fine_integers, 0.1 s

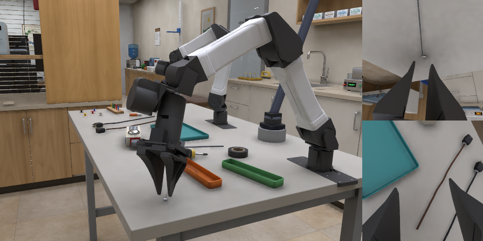R 320 -357 121, 56 38 -73, 83 -28 49, 75. L 520 344 24, 30 36 -88, -75 66 2, 23. Camera 702 933 307, -34 -92 -21, -94 34 1
31988,-35656,12146,21886,18345,11117,7500,52022,34351,2372,-10972,24499,2980,2272

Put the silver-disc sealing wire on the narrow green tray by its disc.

31987,-35651,12145,21885,18347,11117,7500,52097,34420,1398,-10989,24481,2978,2272
